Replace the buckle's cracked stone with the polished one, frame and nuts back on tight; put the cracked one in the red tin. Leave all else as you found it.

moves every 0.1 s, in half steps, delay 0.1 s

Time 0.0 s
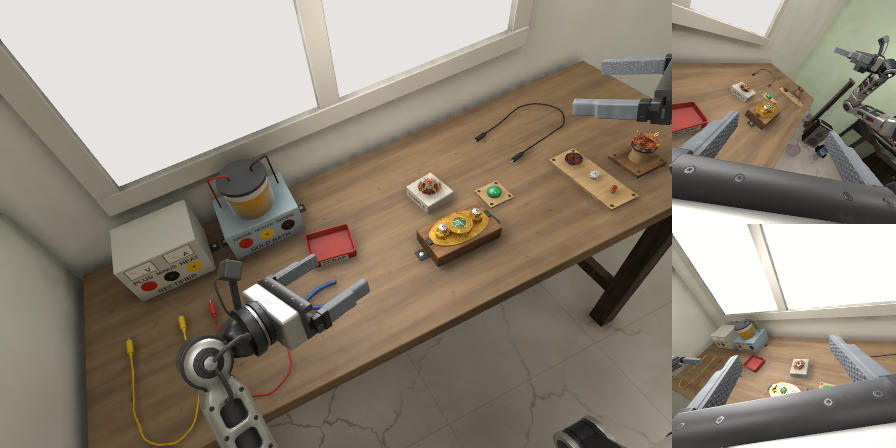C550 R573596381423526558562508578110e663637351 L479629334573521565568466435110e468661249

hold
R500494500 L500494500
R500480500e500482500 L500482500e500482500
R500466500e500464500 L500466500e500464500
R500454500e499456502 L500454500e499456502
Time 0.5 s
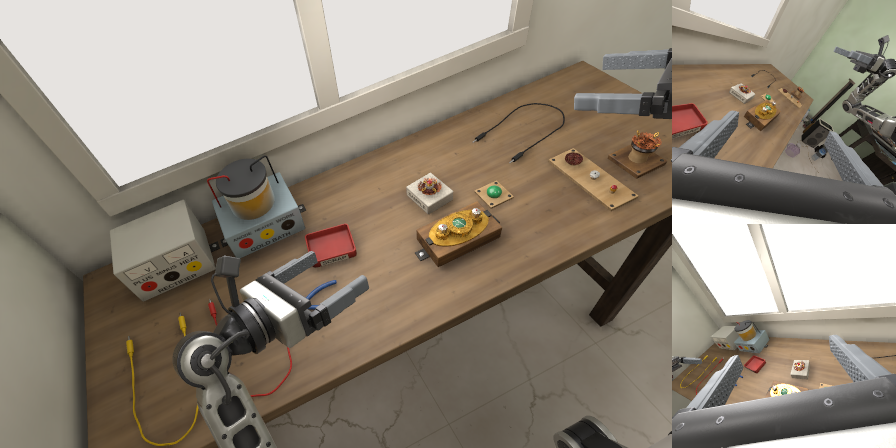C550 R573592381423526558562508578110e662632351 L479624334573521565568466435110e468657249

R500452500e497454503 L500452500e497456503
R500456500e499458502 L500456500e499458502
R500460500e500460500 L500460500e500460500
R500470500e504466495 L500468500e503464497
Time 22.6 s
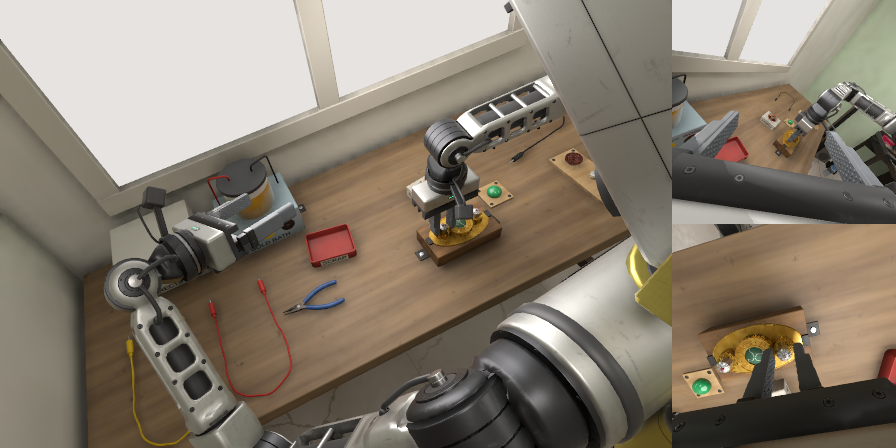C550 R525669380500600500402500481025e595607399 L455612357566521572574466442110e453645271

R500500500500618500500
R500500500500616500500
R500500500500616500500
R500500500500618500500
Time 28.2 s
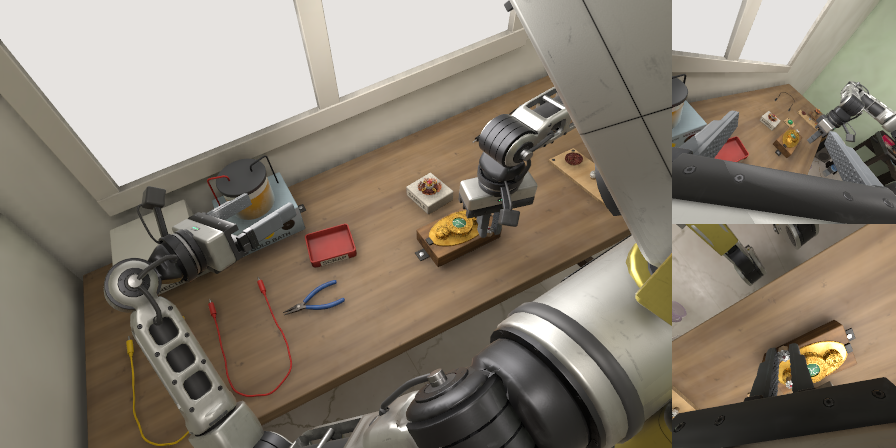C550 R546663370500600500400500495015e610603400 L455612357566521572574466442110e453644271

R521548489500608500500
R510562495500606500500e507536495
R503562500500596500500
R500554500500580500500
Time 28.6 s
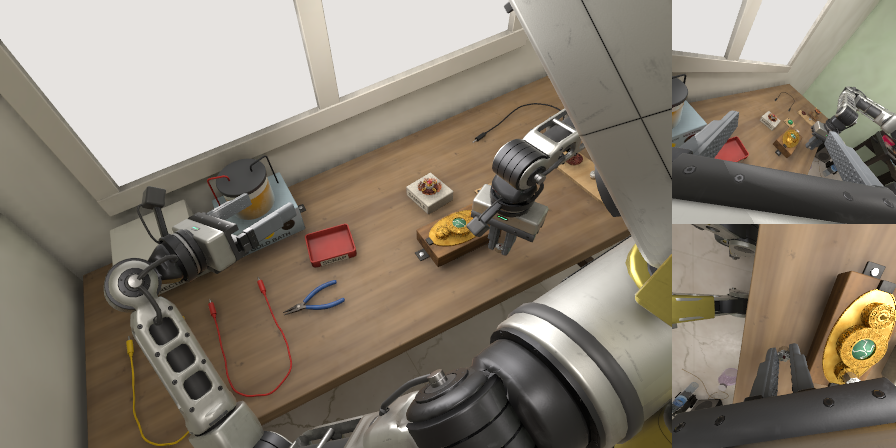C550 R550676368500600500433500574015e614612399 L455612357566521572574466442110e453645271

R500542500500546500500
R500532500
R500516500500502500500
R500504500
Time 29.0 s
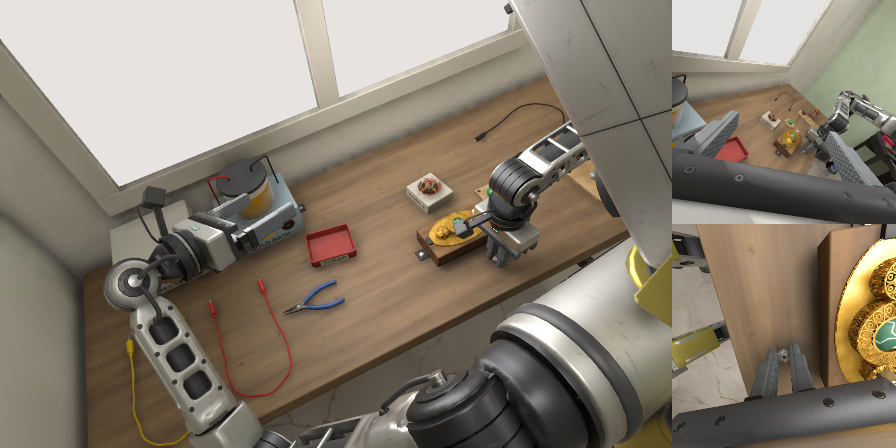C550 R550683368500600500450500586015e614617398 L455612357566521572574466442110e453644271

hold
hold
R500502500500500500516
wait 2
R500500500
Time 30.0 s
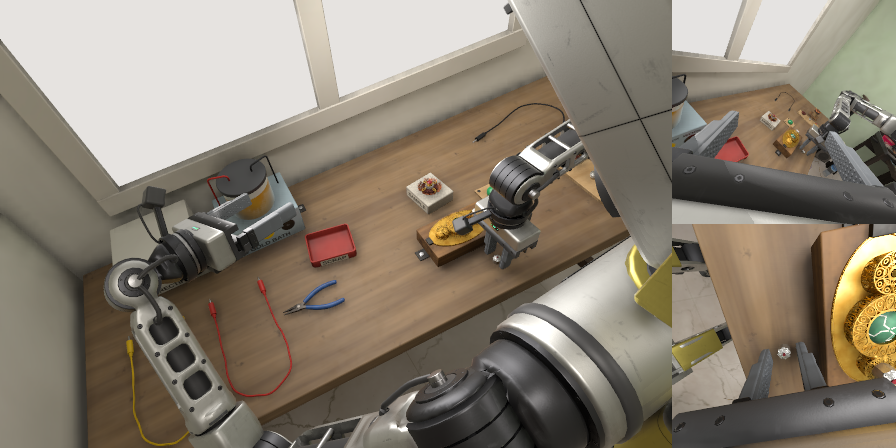C550 R550678367500600500461500592031e615615398 L455612357566521572574466442110e453645271

R499444502500602500500
R499448504500608500500e500482503
R495454512500610500500
R493462520500610500500
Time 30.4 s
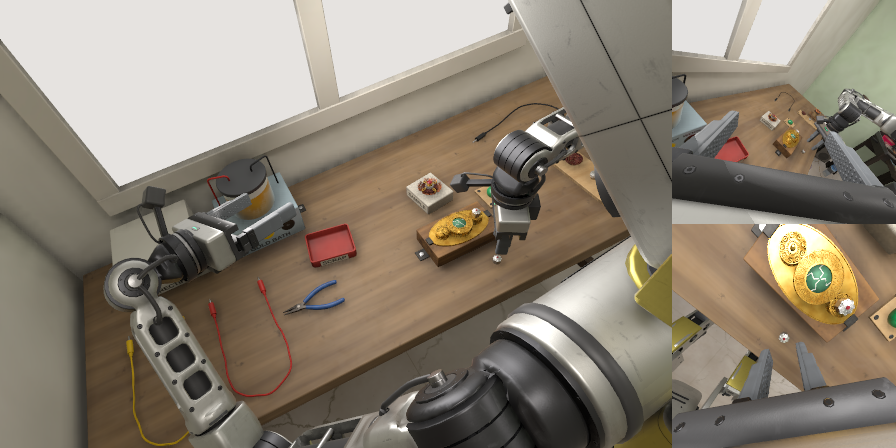C550 R550666368500600500535500594031e615612399 L455612357566521572574466442110e453644271

R490474529500610500500
R486486541500610500500
R485494548500610500500
R483498552500610500500
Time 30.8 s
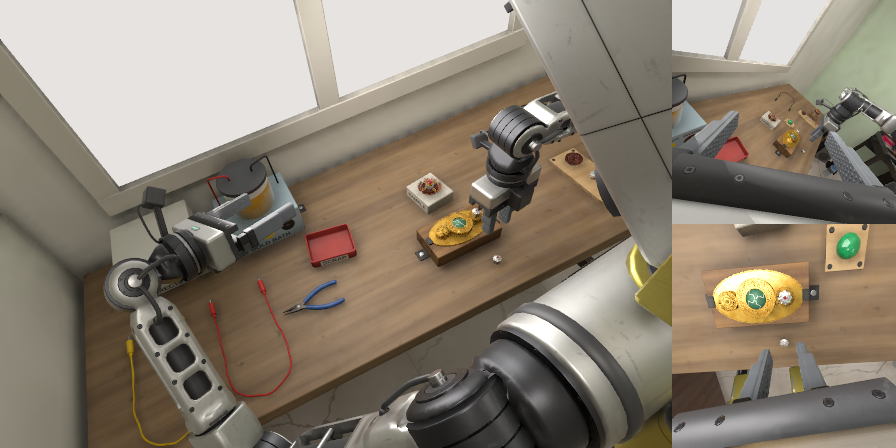C550 R547661376500600500593500536031e616612399 L455612357566521572574466442110e453644271

R482502554500608500500e494498500
R483506549500608500500
R487516536500602500500
R494532516500594500500
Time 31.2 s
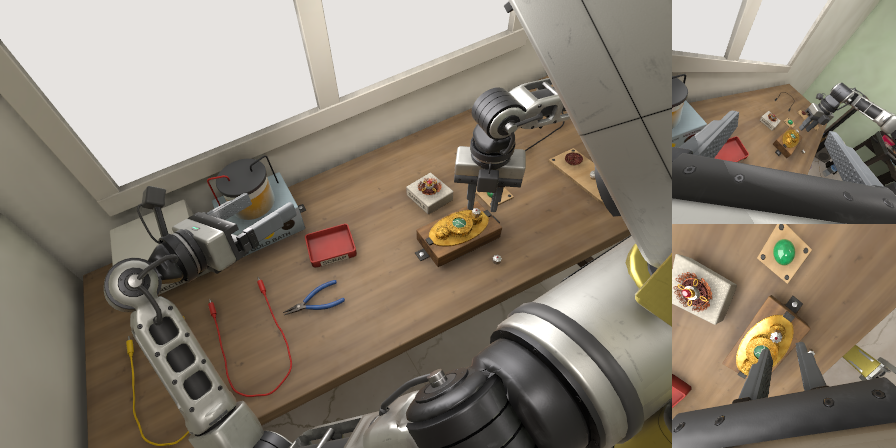C550 R544662387500600500589500455031e615613399 L455612357566521572574466442110e453644271

R497536503500570500500
R500532500500532500500
R500522500500508500500
R500510500
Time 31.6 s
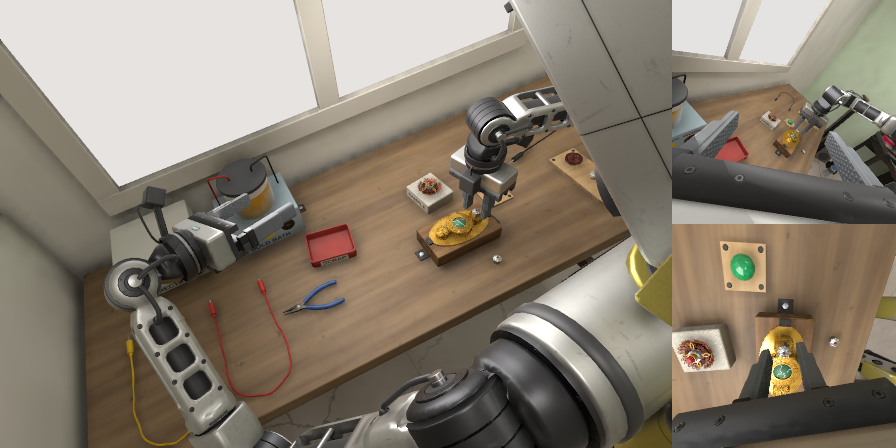C550 R543669388500600500564500423031e615617398 L455612357566521572574466442110e453644271

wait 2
R500500500
hold
R500500500500500500469
hold
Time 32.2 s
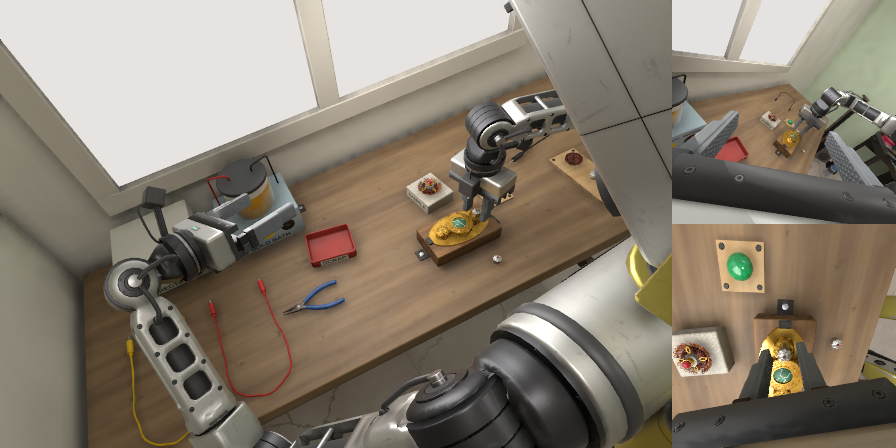C550 R543670388500600500564500423026e614617398 L455612357566521572574466442110e453644271

hold
hold
R500500500500474500500
R500500500500426500500
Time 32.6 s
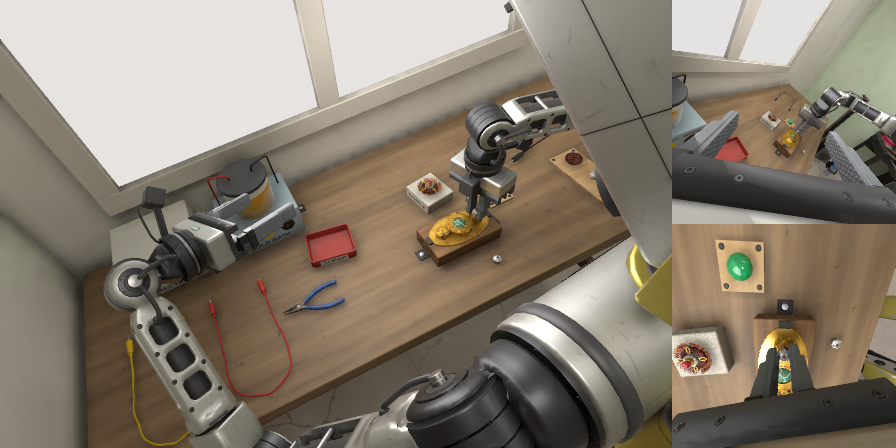C550 R543670388500600500566500425015e614617398 L455612357566521572574466442110e453644271

R500500500502394501500
R500500500502384501500
R500500500500382500500e499482504
R500500500500382500500
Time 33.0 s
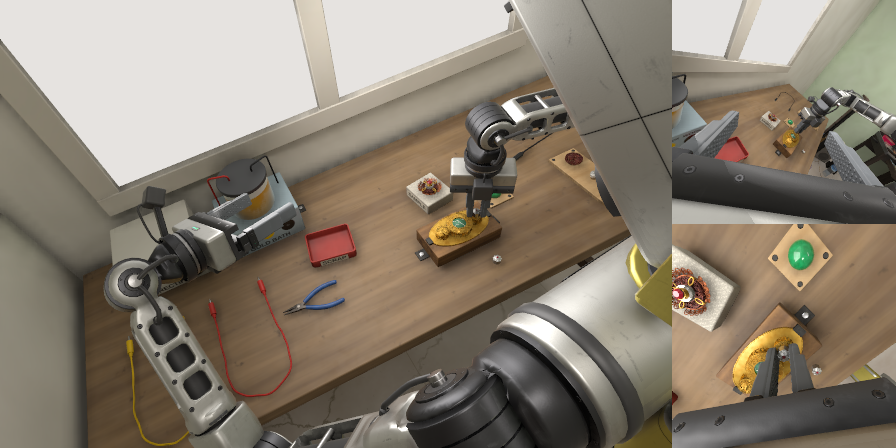C550 R543670388500600500600500505015e614614399 L455612357566521572574466442110e453644271

R500500500500382500500
R500500500500382500500
R500500500500382500500
R500500500500384500500
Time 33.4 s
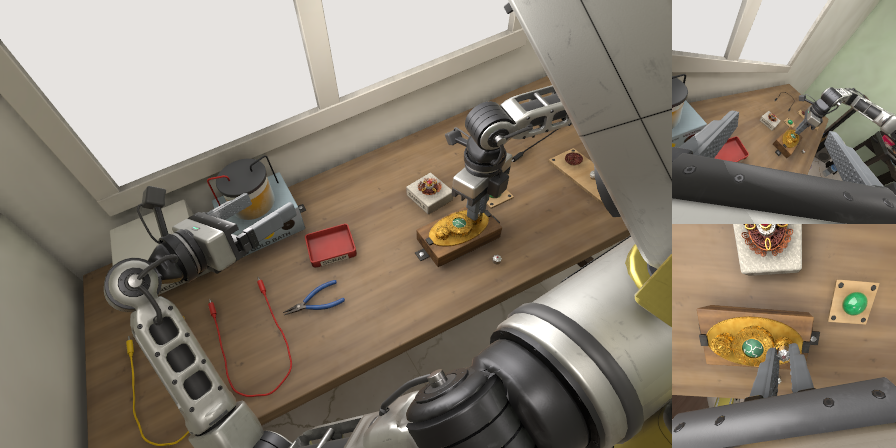C550 R543670388500600500558500581015e614612399 L455612357566521572574466442110e453644271

R500500500500384500500
R500500500500382500500e496486502
R500500500500382500500
R500500500500382500500
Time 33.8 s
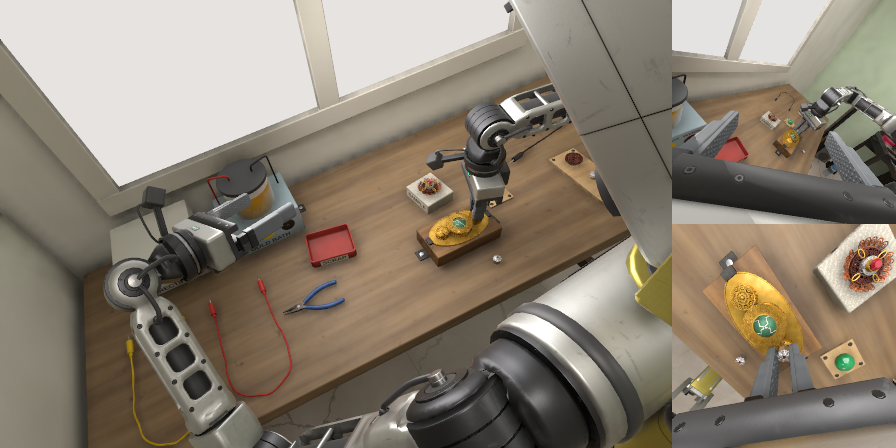C550 R543670388500600500473500596015e614609399 L455612357566521572574466442110e453644271

R500500500500382500500
R500500500500382500500
R500500500500382500500
R500500500500382500500
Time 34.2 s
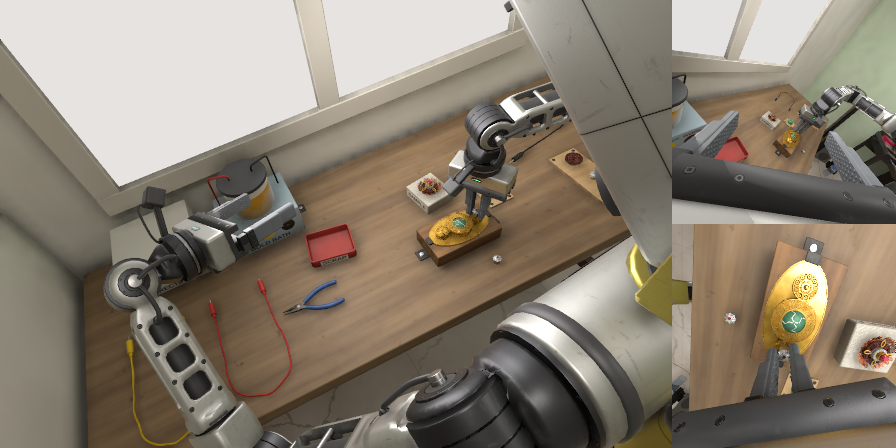C550 R543670388500600500408500539015e614608400 L455612357566521572574466442110e453644271

R500500500500382500500e499488502
R500502500500384500500
R500502500500384500500
R500502500500382500500
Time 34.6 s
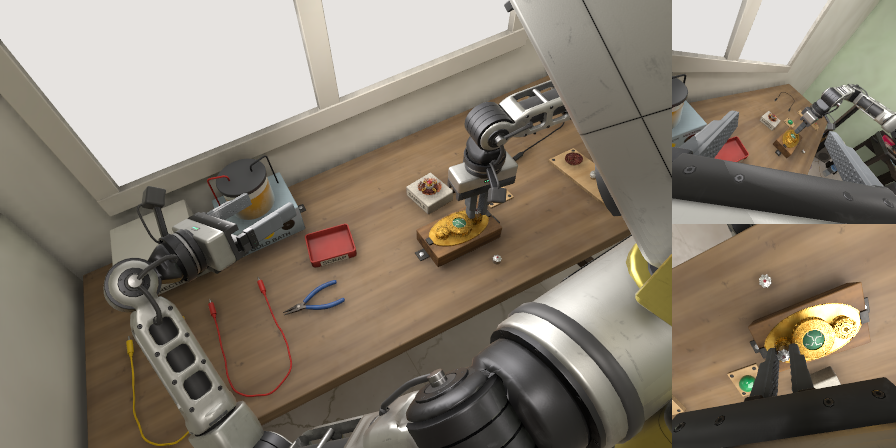C550 R543670388500600500412500453015e614606400 L455612357566521572574466442110e453644271

R500502500500382500500
R500502500500382500500
R500502500500410500500
R500502500500458500500
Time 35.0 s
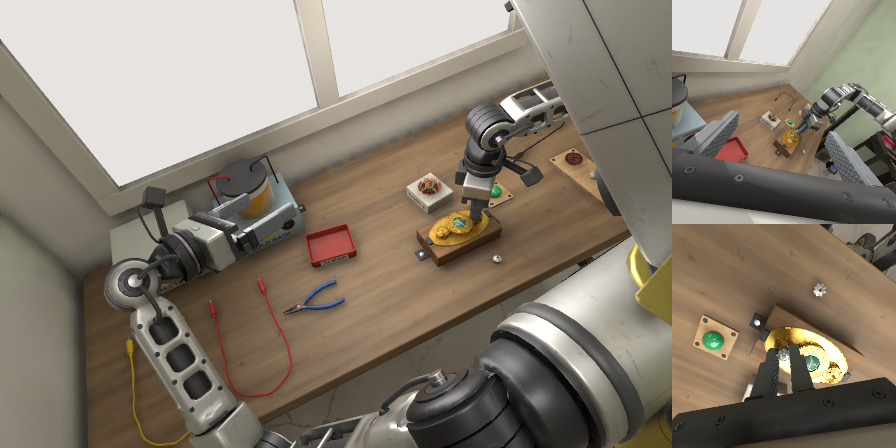C550 R543670388500600501474501403015e613605400 L455612357566521572574466442110e453644271

hold
R500502500498498499500
hold
hold
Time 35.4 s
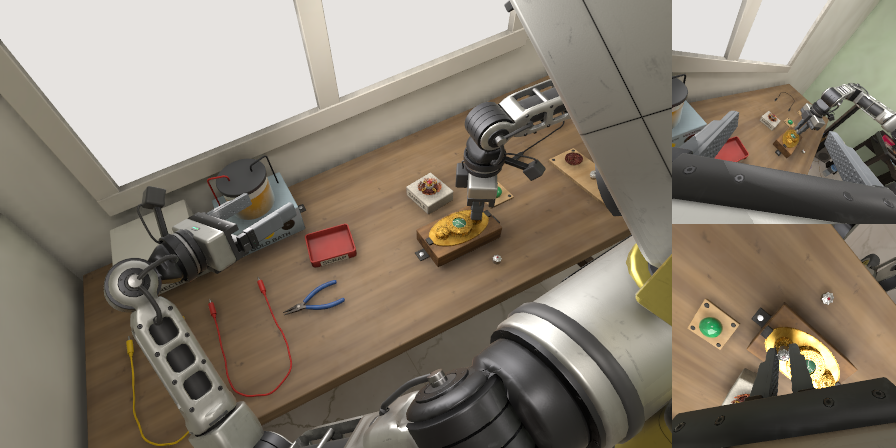C550 R543670388500600500480500402015e613605400 L455612357566521572574466442110e453644271

R500502500499502502510
hold
hold
hold
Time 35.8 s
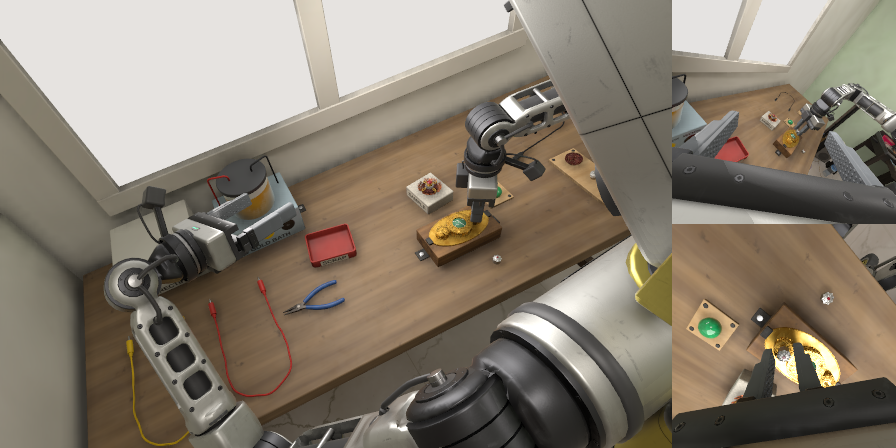C550 R543670388500600500479500402025e614605400 L455612357566521572574466442110e453644271

R500500500500528500500e497496500
R500500500500574500500
R500498500500606500500
R500498500500616500500
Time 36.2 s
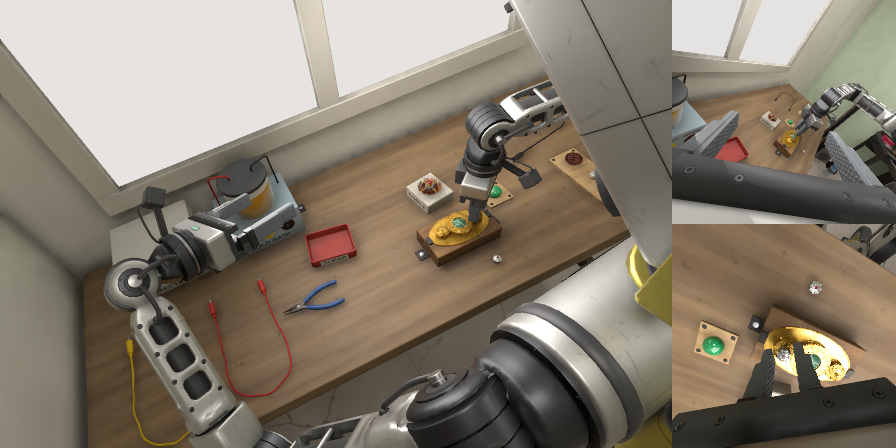C550 R543670388500600500445500416025e614605400 L455612357566521572574466442110e453644271

R500500500500618500500
R500500500500618500500
R500500500500618500500e500502500
R500500500500616500500
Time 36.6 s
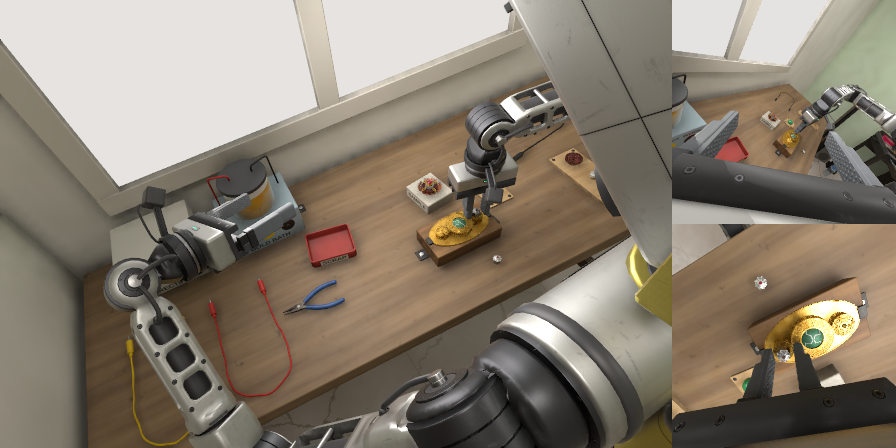C550 R543670388500600500400500502025e614607400 L455612357566521572574466442110e453644271

R500500500500616500500
R500500500500618500500
R500500500500618500500
R500500500500618500500
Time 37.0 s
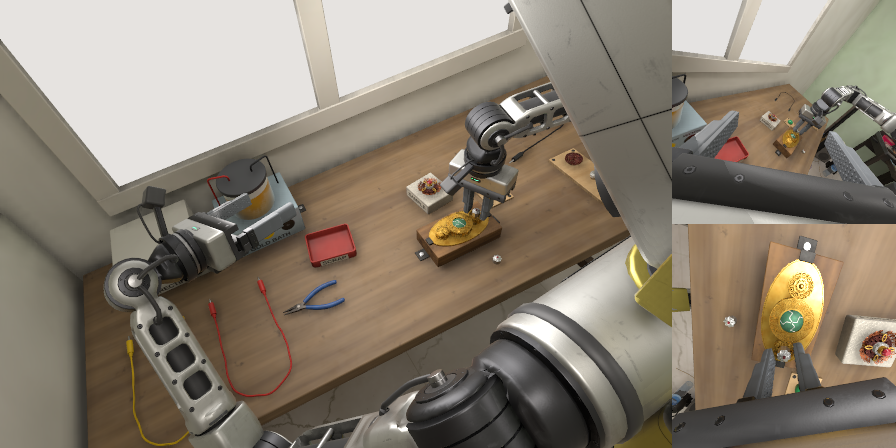C550 R543670388500600500439500579025e614609400 L455612357566521572574466442110e453644271

R500500500500618500500e503502500
R500500500500618500500
R500500500500616500500
R500500500500616500500
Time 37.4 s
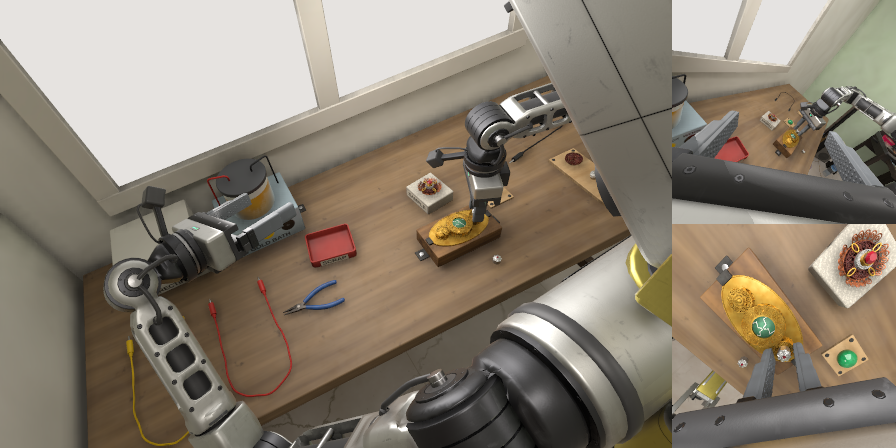C550 R543670388500600500524500597025e614610399 L455612357566521572574466442110e453644271

R500500500500618500500
R500500500500618500500
R500500500500618500500
R500500500500618500500
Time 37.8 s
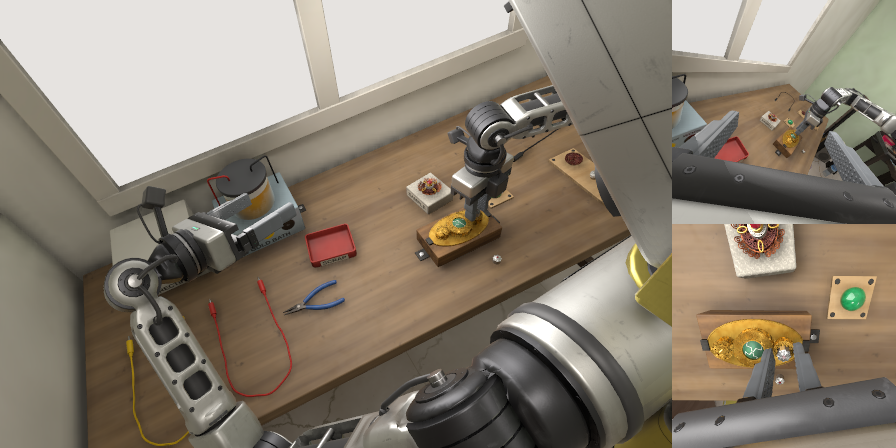C550 R543670388500600500591500542025e614613399 L455612357566521572574466442110e453644271

R500500500500616500500e498506499
R500500500500616500500
R500500500500592500475
R500500500500544500500
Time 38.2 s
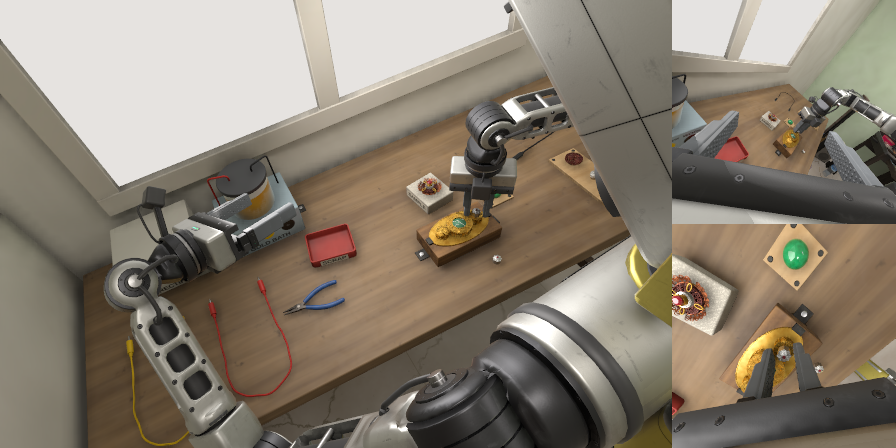C550 R543670388500600500593500463015e615615398 L455612357566521572574466442110e453644271

R500500500
hold
R500500500500472500500
R500498500500426500500
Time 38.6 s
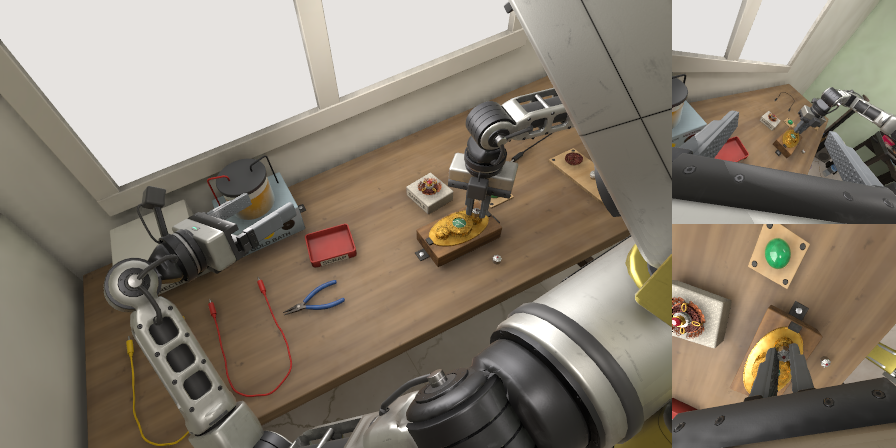C550 R543670388500600500594500466015e615615398 L455612357566521572574466442110e453644271

R500496500500394500500
R500496500500384500500
R500494500501382498500
R500492500501382498500e499480504
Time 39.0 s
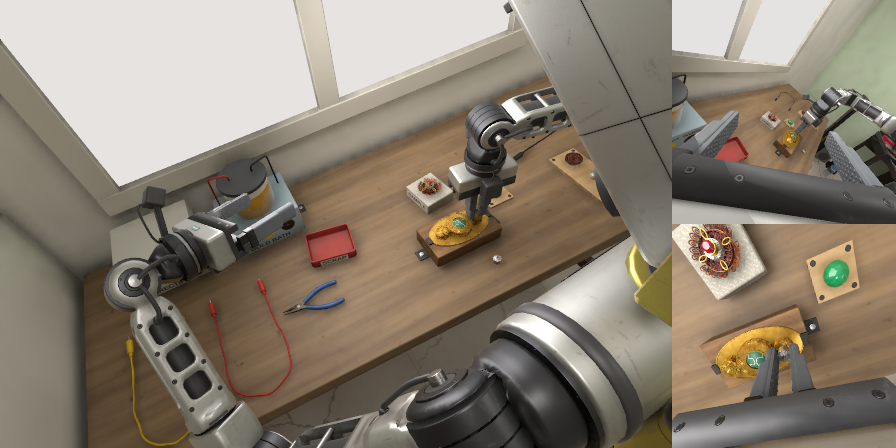C550 R543670388500600500588500548015e614613399 L455612357566521572574466442110e453644271

R500492500500382500500e497482503
R500492500500384500500e500484503
R500492500500384500500
R500492500500382500500
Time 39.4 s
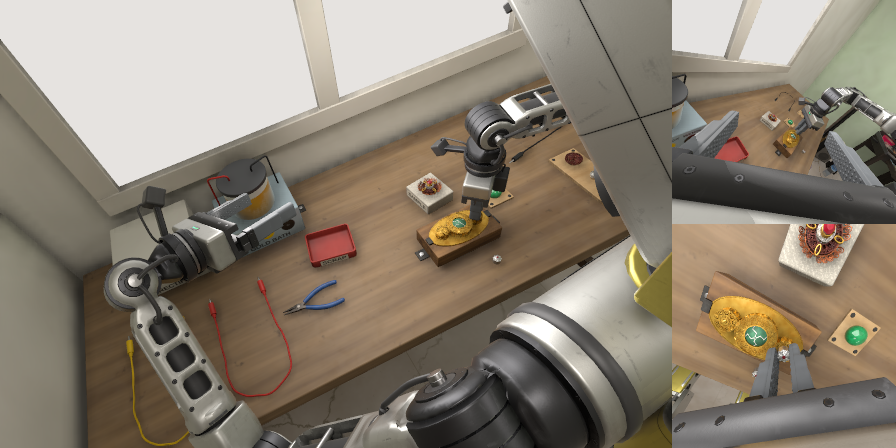C550 R543670388500600500518500598015e614610399 L455612357566521572574466442110e453645271

R500492500500382500500
R500492500500382500500
R500492500500382500500
R500492500500382500500
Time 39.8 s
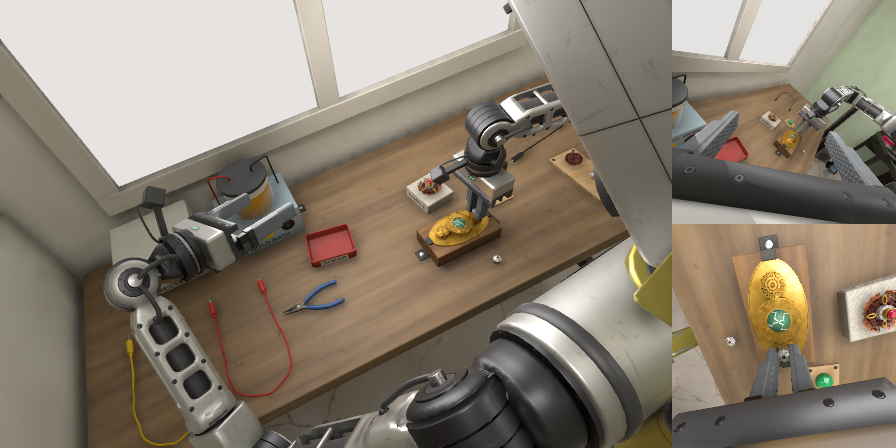C550 R543670388500600500442500582015e614609400 L455612357566521572574466442110e452644271

R500492500500384500500
R500492500500384500500e499484502
R500492500500382500500e499484502
R500492500500382500500e499486502
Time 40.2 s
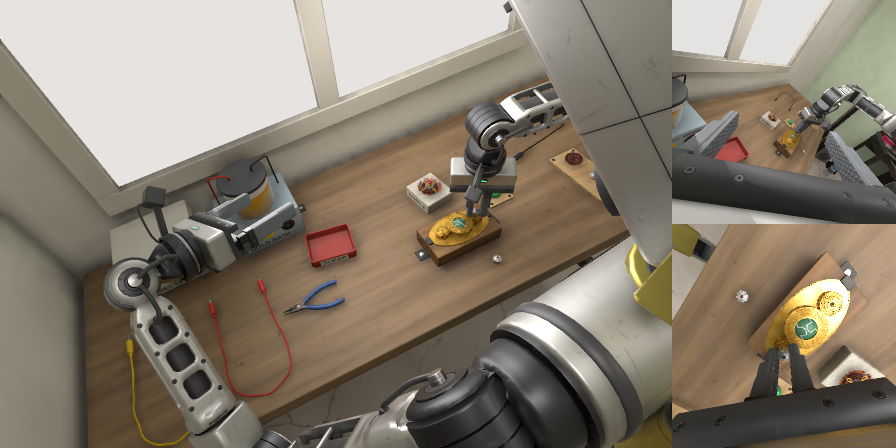C550 R543669388500600500400500495015e614607400 L455612357566521572574466442110e453644271

R500492500500382500500
R500492500500382500500
R500492500500382500500
R500492500500384500500
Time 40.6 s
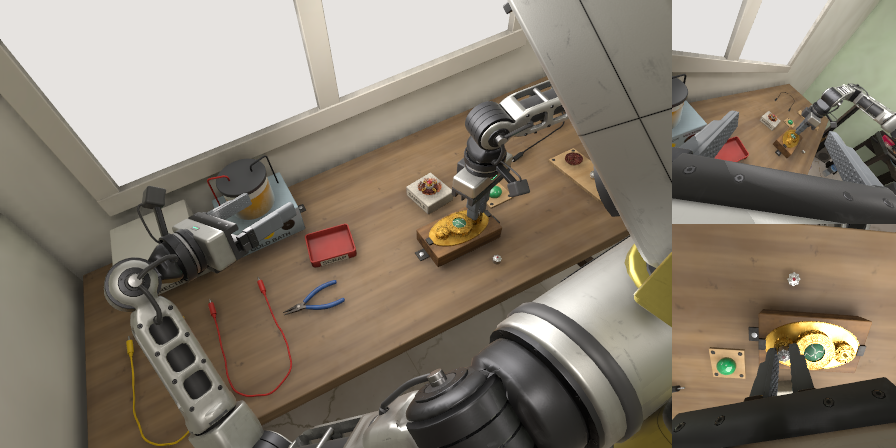C550 R543669388500600500442500419015e614605400 L455612357566521572574466442110e453644271

R500492500500410500500
R500492500500456500500
hold
hold
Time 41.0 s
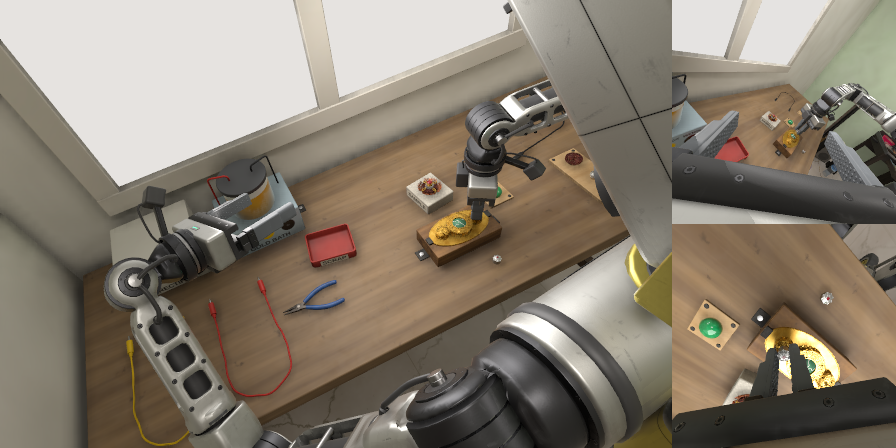C550 R543669388500600500479500402015e614605400 L455612357566521572574466442110e453644271

R500492500500500500510
hold
hold
hold
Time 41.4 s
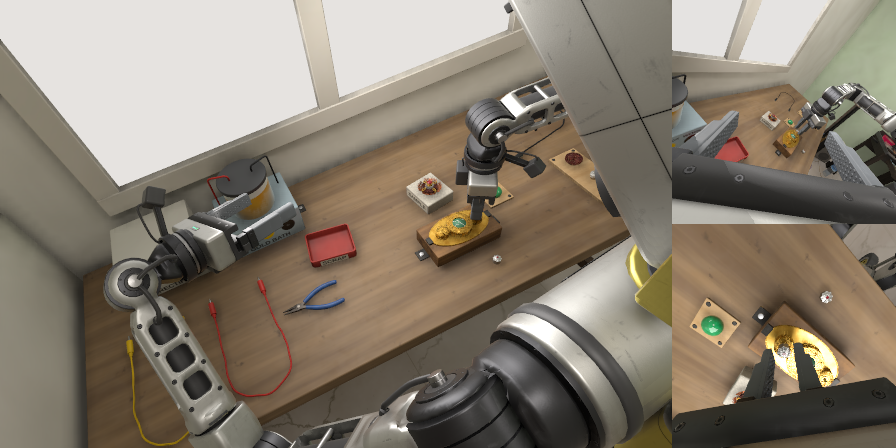C550 R543668388500600500479500402025e614604400 L455612357566521572574466442110e453644271

R501504498500508500500
R501504498500550500500
R500504500500594500500
R500504500498614499500e497500500
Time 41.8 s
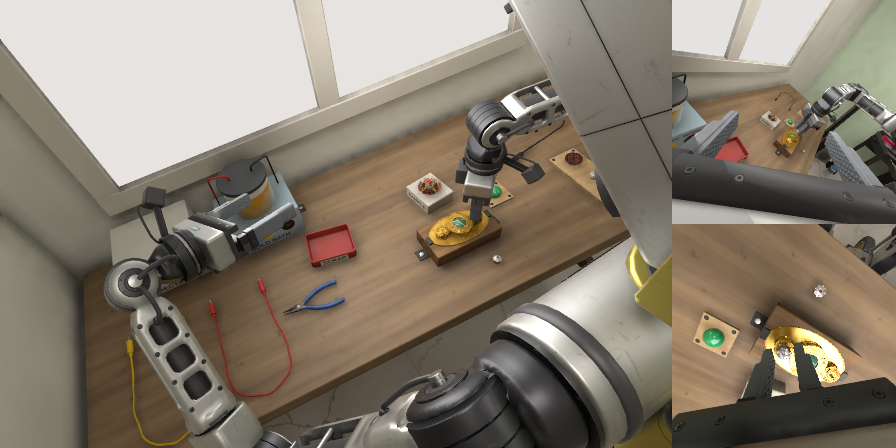C550 R543669388500600500445500416025e614606400 L455612357566521572574466442110e453645271

R500504500498618499500
R500502500500618500500
R501502498500618500500
R500500500500618500500
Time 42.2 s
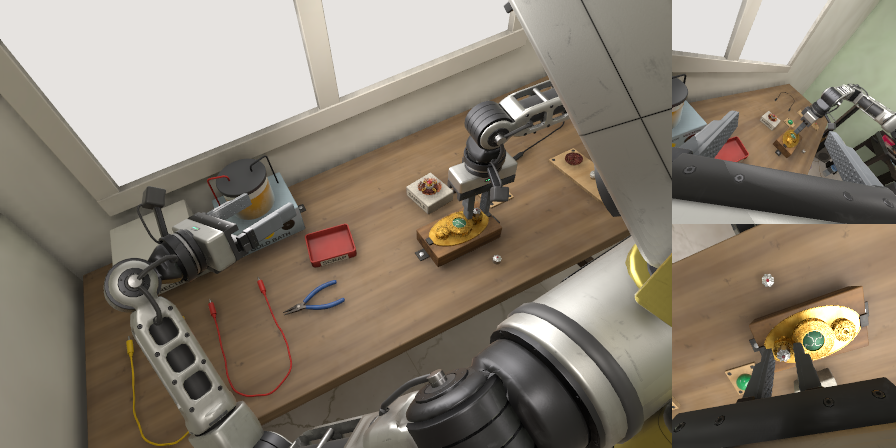C550 R543669388500600500400500491025e614607400 L455612357566521572574466442110e453644271

R500500500500616500500
R500500500500616500500
R500500500500618500500
R500500500500618500500
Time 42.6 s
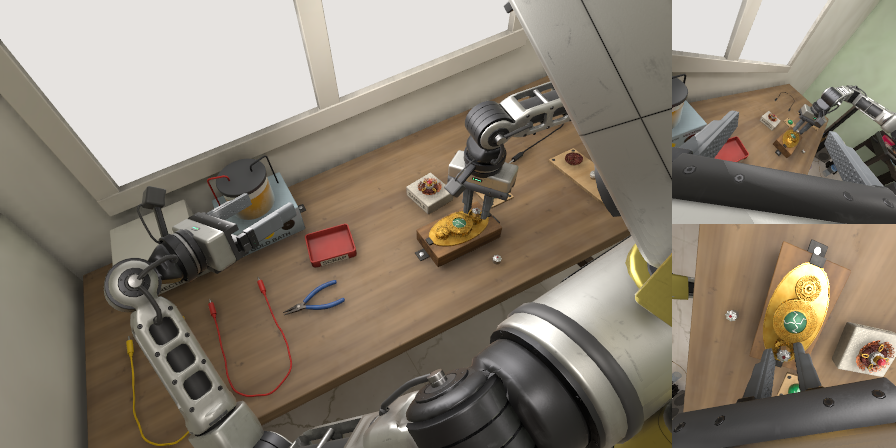C550 R543669388500600500430500572025e614609400 L455612357566521572574466442110e453644271

R500500500500618500500e498506499
R500500500500618500500
R500500500500618500500
R500500500500616500500
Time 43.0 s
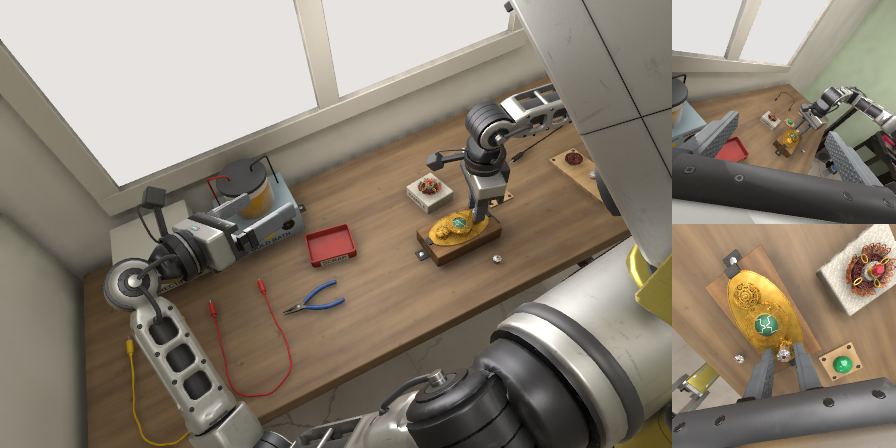C550 R543669388500600500513500599025e614611399 L455612357566521572574466442110e453644271

R500500500500616500500
R500500500500618500500e498506499
R500500500500618500500
R500500500500618500500
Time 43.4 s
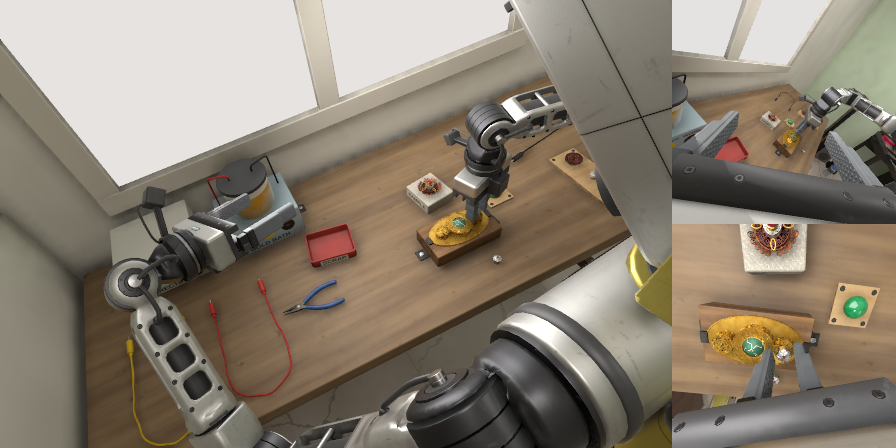C550 R543669388500600500585500552025e615613399 L455612357566521572574466442110e453644271

R500500500500618500500
R500500500500616500500
R500500500500608500475e498506499
R500500500500568500500
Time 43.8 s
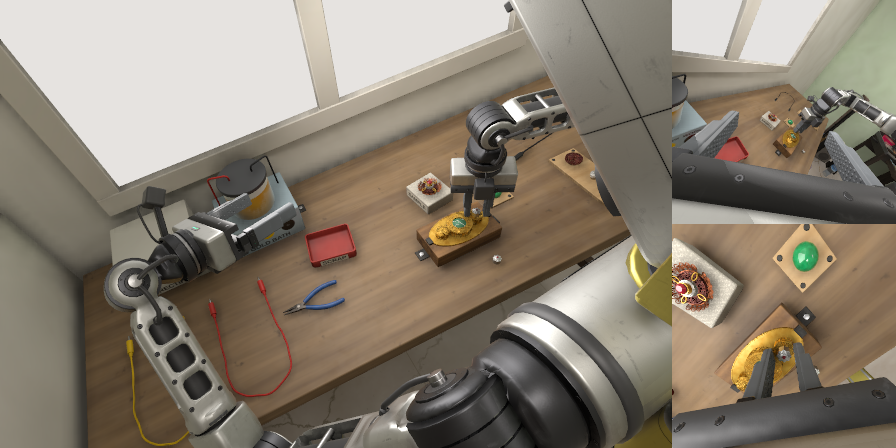C550 R543669388500600500595500468015e615615398 L455612357566521572574466442110e453644271

R500500500500524500500
hold
R500500500500492500500
R500498500500450500500
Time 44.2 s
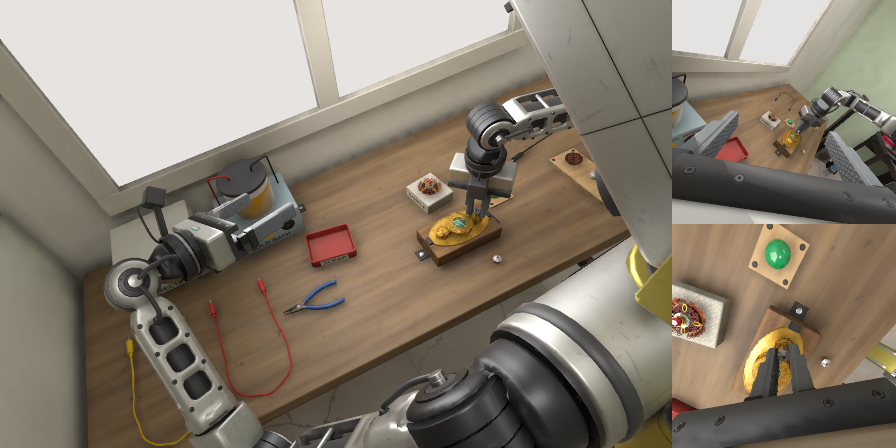C550 R543669388500600500592500460015e615615398 L455612357566521572574466442110e453644271

R500498500500406500500
R500496500500386500500
R500494500500382500500
R500494500501382498500
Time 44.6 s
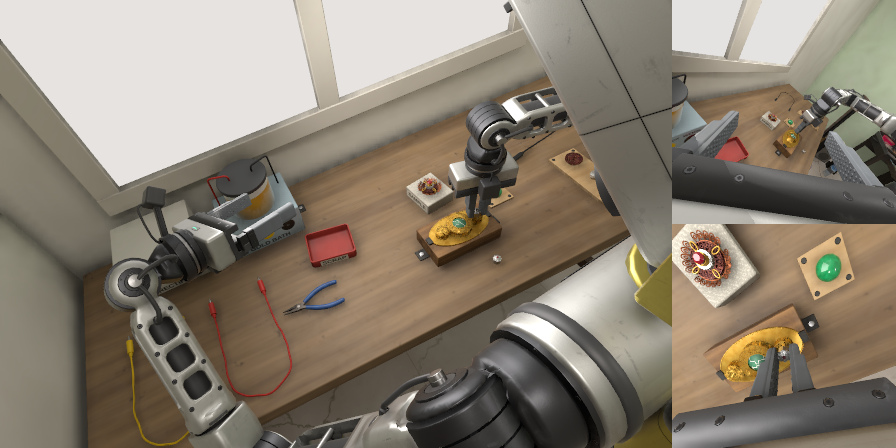C550 R543669388500600500592501538015e615613399 L455612357566521572574466442110e453644271

R500492500501382498500
R500492500500382500500e495480503
R500492500500384500500
R500492500500384500500
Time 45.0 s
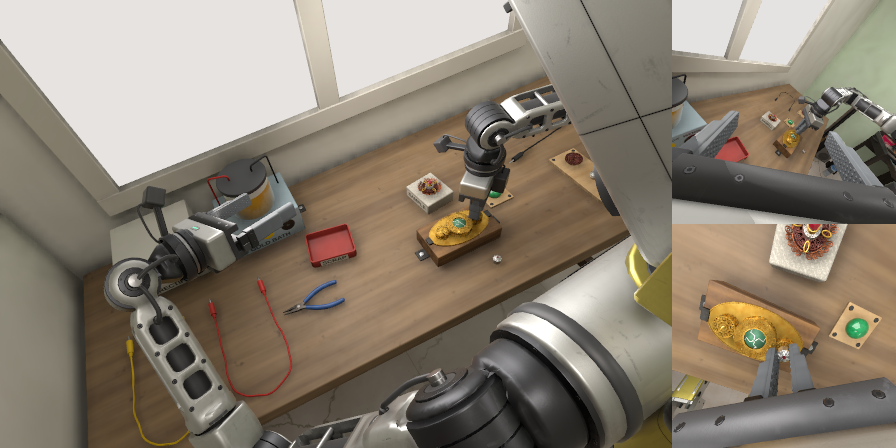C550 R543669388500600500528500596015e614611399 L455612357566521572574466442110e453644271

R500492500500382500500
R500492500500382500500
R500492500500382500500
R500492500500382500500
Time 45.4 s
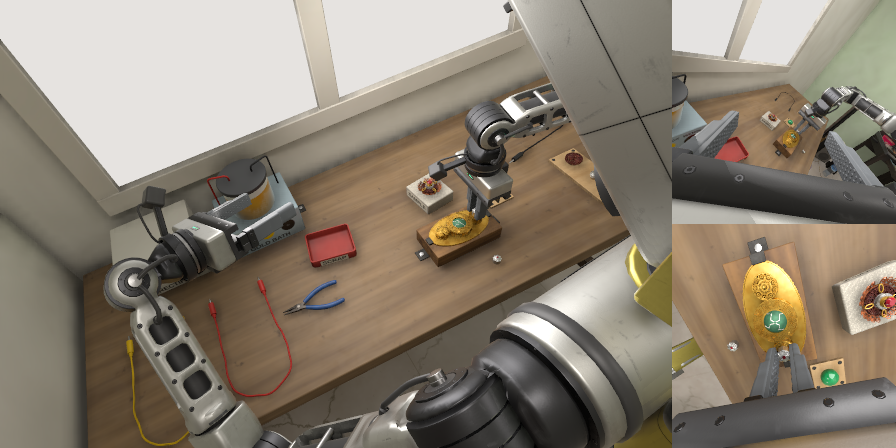C550 R543669388500600500443500582015e614609399 L455612357566521572574466442110e453644271

R500492500500384500500
R500492500500384500500e499486502
R500492500500382500500e503482503
R500492500500382500500
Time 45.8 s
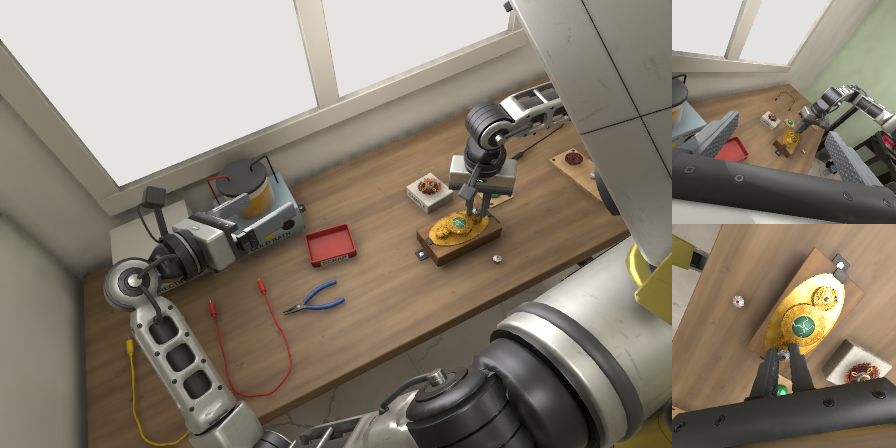C550 R543669388500600500400500506015e614607400 L455612357566521572574466442110e453644271

R500492500500382500500
R500492500500382500500
R500492500500382500500
R500492500500382500500
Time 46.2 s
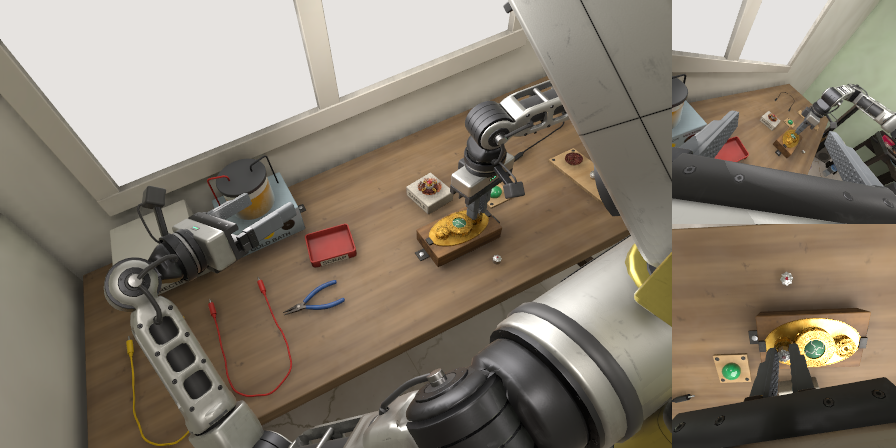C550 R543669388500600500433500426015e614606400 L455612357566521572574466442110e453644271

R500492500500392500500
R500494500500434500500
R500494500500476500500
hold
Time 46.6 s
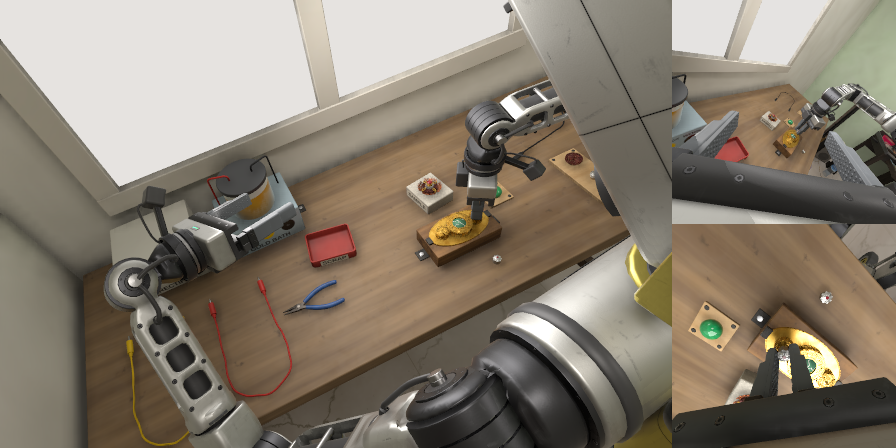C550 R543669388500600500479500402015e614605400 L455612357566521572574466442110e453644271

hold
R500494500500500500510
hold
hold
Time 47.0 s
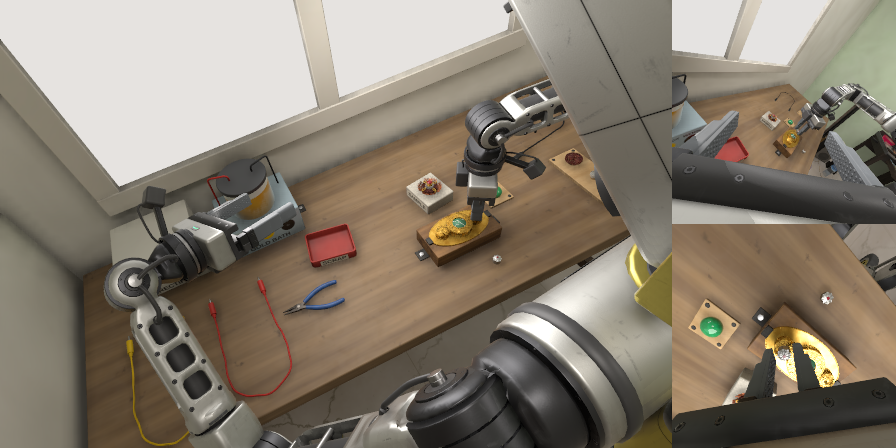C550 R543668388500600500479500402025e614605400 L455612357566521572574466442110e453644271

R501502498
R501502498500508500500
R501502498500550500500e500498500
R500502500500594500500
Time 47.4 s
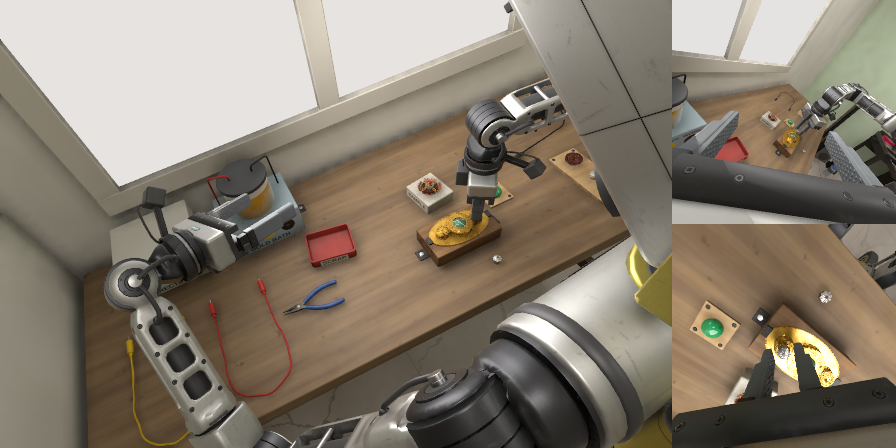C550 R543668388500600500464500407025e614605400 L455612357566521572574466442110e453644271

R500504500500614500500
R500504500500618500500
R500502500500618500500
R500502500500618500500
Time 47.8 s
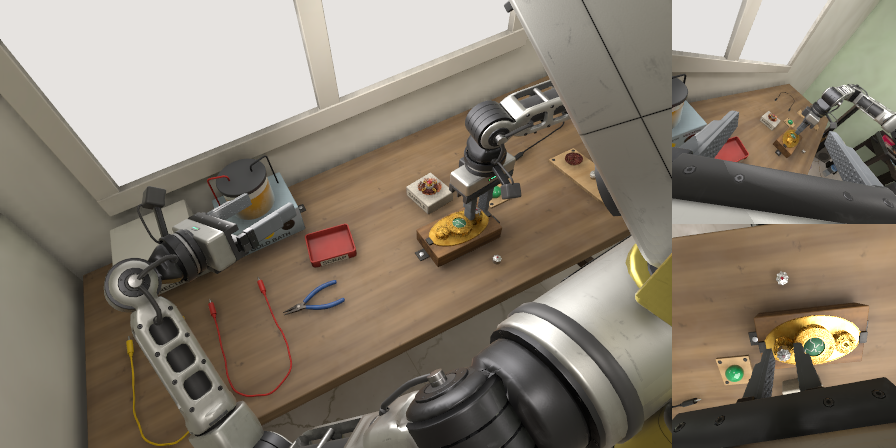C550 R543669388500600500405500469025e614607400 L455612357566521572574466442110e453644271

R500502500500618500500e500502500
R500500500500616500500
R500500500500616500500
R500500500500618500500
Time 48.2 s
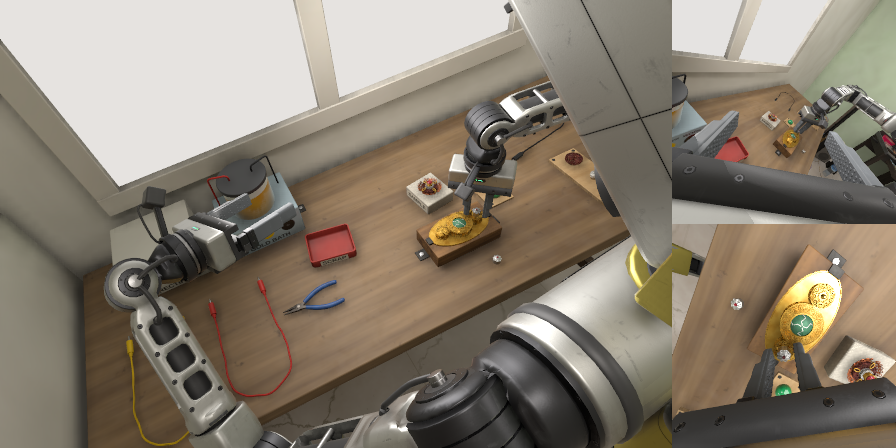C550 R543669388500600500416500554025e614608400 L455612357566521572574466442110e453644271

R500500500500618500500
R500500500502618501500
R500500500502618501500
R500500500500618500500
